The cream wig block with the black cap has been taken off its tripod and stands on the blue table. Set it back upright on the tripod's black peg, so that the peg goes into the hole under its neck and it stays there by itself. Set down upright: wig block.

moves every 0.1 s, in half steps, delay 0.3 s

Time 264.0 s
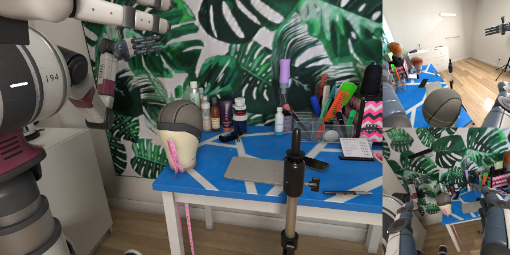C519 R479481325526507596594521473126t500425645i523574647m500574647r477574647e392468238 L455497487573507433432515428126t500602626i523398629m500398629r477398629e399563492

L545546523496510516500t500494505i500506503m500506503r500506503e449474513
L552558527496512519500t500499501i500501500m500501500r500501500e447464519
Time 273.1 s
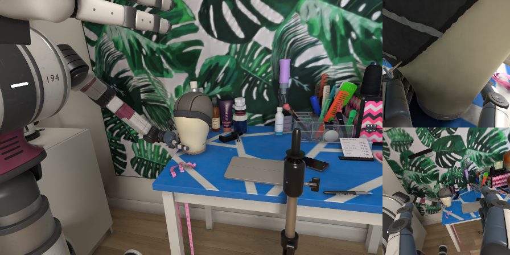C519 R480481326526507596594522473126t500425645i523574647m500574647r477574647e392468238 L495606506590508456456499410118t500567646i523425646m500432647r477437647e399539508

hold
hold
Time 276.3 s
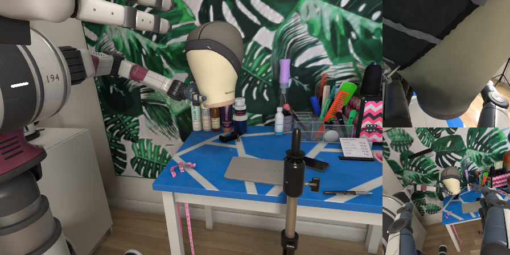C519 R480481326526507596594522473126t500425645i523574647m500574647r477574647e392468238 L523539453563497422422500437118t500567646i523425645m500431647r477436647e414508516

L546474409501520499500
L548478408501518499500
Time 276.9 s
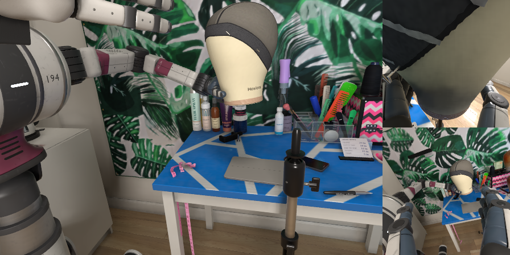C519 R480481325526507596594522473126t500425645i523574647m500574647r477574647e392468238 L539532423542496409409500458118t500567646i523425645m500431647r477436647e444506508

L546498409503506500500
L545502414
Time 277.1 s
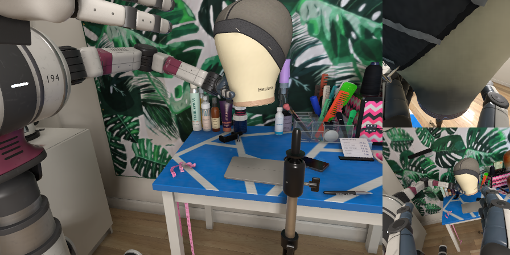C519 R480481325526507596594522473126t500425645i523574647m500574647r477574647e392468238 L544531413537496407407500463118t500567646i523425645m500431647r477436647e454505503

L538504424506500500500e553508446
L533508435507500501500
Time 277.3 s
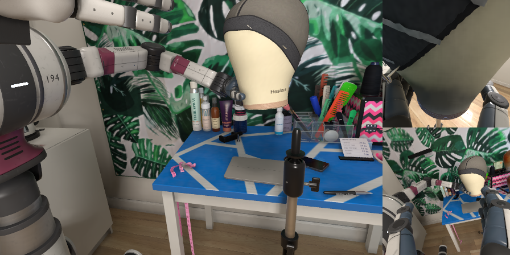C519 R480481325526507596594522473126t500425645i523574647m500574647r477574647e392468238 L549531403534497406406500466118t500567646i523425645m500431647r477436647e463505497

L527508448i500506502
L520510461503498500500
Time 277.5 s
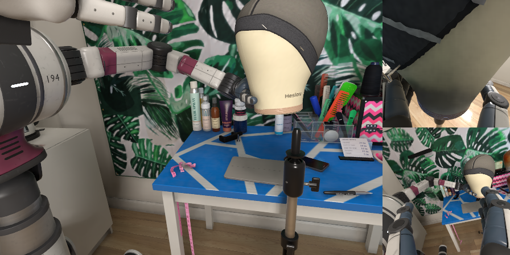C519 R480481325526507596594522473126t500425645i523574647m500574647r477574647e392468238 L554532393532498405405500468118t500567646i523425645m500431647r477436647e471505490

L513510474
L508508486
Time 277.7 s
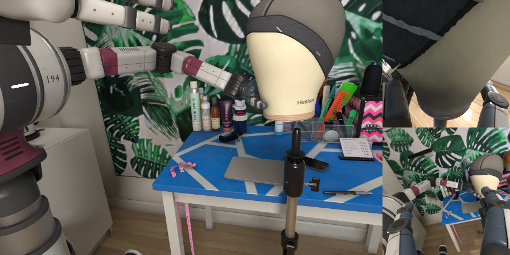C519 R480481325526507596594522473126t500425645i523574647m500574647r477574647e392468238 L558533386532500405405500468118t500567646i523425645m500431647r477436647e476506484

L503502494
hold
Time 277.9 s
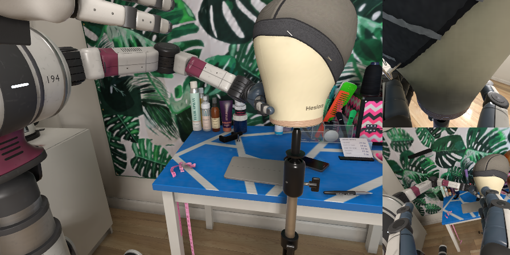C519 R480481325526507596594522473126t500425645i523574647m500574647r477574647e392468238 L559535383532501405405500468118t500567646i523425645m500431647r477436647e479506480

hold
hold
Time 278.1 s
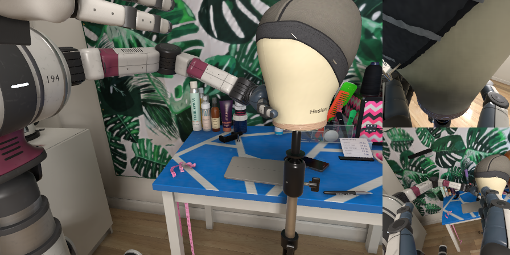C519 R480481325526507596594522473126t500425645i523574647m500574647r477574647e392468238 L561536381532501405405500468118t500567646i523425645m500431647r477436647e480507478

L500496500
hold
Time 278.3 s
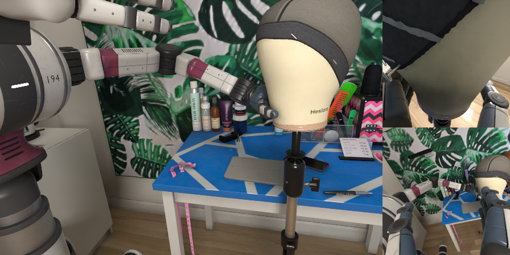C519 R480481325526507596594522473126t500425645i523574647m500574647r477574647e392468238 L561536381532501405405500468118t500567646i523425645m500431647r477436647e480508478

L497496500
L496500502
L496504504
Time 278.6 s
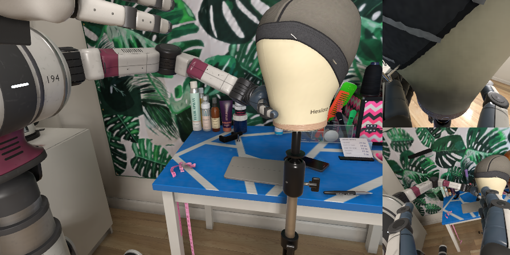C519 R480481325526507596594522473126t500425645i523574647m500574647r477574647e392468238 L561536381533501405405500467118t500567646i523425645m500431647r477436647e480508478

L496506504
L497506503501500499500
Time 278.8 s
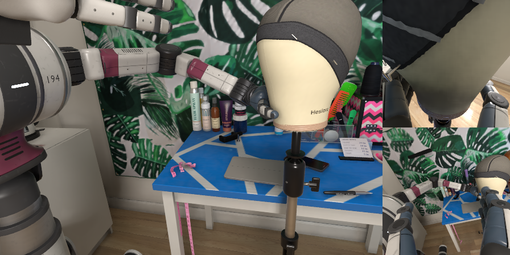C519 R480481325526507596594522473126t500425645i523574647m500574647r477574647e392468238 L561536381533501405405500467118t500567646i523425645m500431647r477436647e480508478

L497504500
L499506499
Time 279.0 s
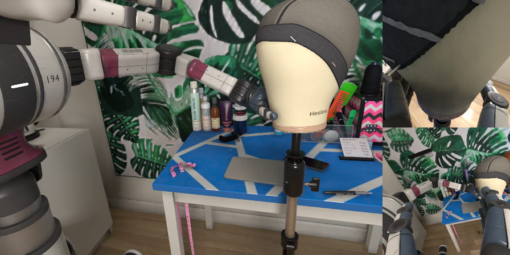C519 R480481325526507596594522473126t500425645i523574647m500574647r477574647e392468238 L561538381533501405405500467118t500567646i523425645m500431647r477436647e480508478

L499506499501500499500
L499506501503500500500
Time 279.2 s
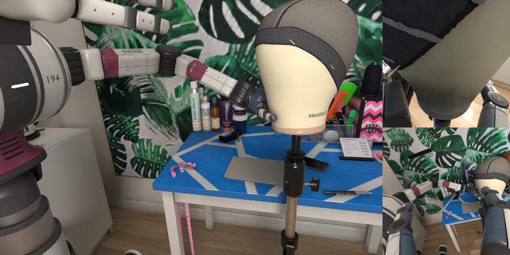C519 R480481325526507596594522473126t500425645i523574647m500574647r477574647e392468238 L560539382533501406406500467118t500567646i523425645m500431647r477436647e480509478

L499504501
L499504499
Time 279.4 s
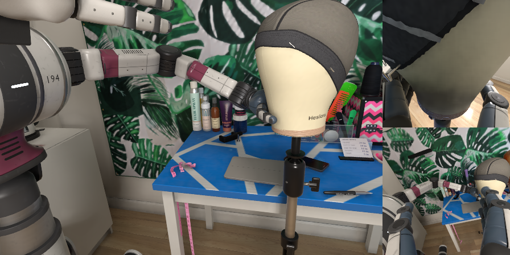C519 R480481325526507596594522473126t500425645i523574647m500574647r477574647e392468238 L560540382533501405405500467118t500567646i523425645m500431647r477436647e480509478

L499506499503500500500
L500506500
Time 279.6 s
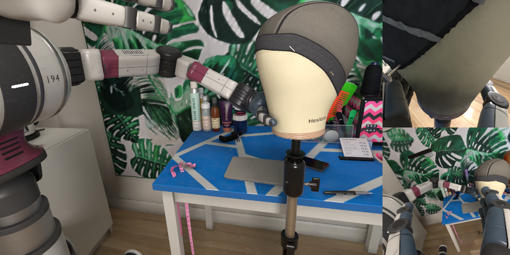C519 R480481325526507596594522473126t500425645i523574647m500574647r477574647e392468238 L560541382533502405405500467118t500567646i523425645m500431647r477436647e480510478

L499504501503500500500
L499506501
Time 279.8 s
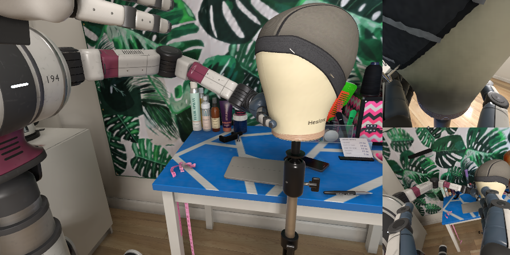C519 R480481325526507596594522473126t500425645i523574647m500574647r477574647e392468238 L560542381533503405405500467118t500567646i523425645m500431647r477436647e480510478

L499506501
L499508501501498499500i500505502m500518504r500519502
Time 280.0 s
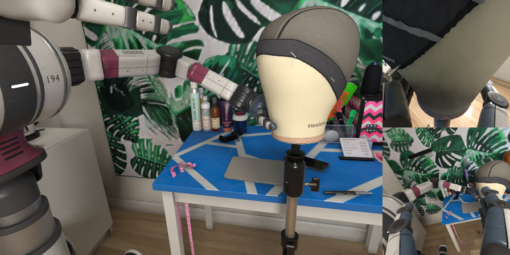C519 R480481325526507596594522473126t500425645i523574647m500574647r477574647e392468238 L560544381532504405405500468118t500567646i523425645m500431647r477436647e480510477

L499506501
L499506501
